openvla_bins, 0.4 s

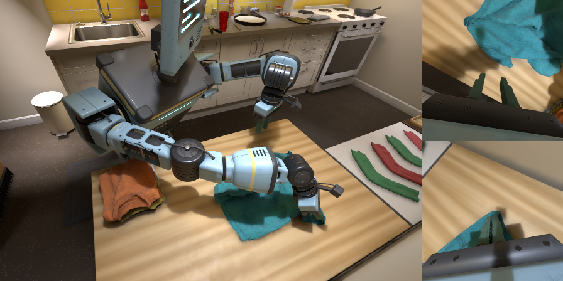R 348 239 677, 51 75 42, -35 63 -69, 2. L 190 -47 783, -7 72 70, -69 47 -55, 33. Base. Camera 648, 4 -73 -68

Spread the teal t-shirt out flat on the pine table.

128 128 128 128 128 128 0 105 130 123 124 159 151 77 128 128 128
